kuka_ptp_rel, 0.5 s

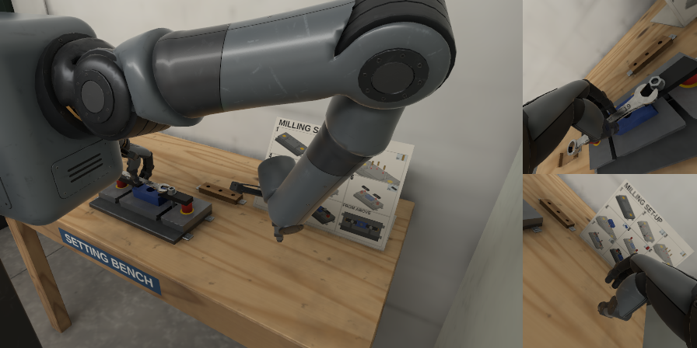R joints -12 110 -49 133 -20 -29 118, 360 -341 139, 0 0 -100, 100 0 0, 39, tips 17 19 123, 26 75 125, 6 74 125, -13 40 67. L joints 23 56 -68 125 1 -75 75, 456 146 115, 2 14 -99, -100 6 -1, 14, tips 17 -31 123, 25 -61 124, 6 -61 124, -13 -42 57. Torso joints 857. Base. Camera -250 -511 637, 82 31 -49, 36 -93 2

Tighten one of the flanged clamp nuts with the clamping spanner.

R: PTP_REL {A1 0.02, A2 -0.04, A3 0.01, A4 0.05, A5 0.14, A6 -0.07, A7 -0.16}
R: GRIP(39.0)
L: PTP_REL {A1 0.89, A2 -2.05, A3 -0.47, A4 -1.13, A5 0.14, A6 -1.01, A7 -0.48}
L: GRIP(0.0)
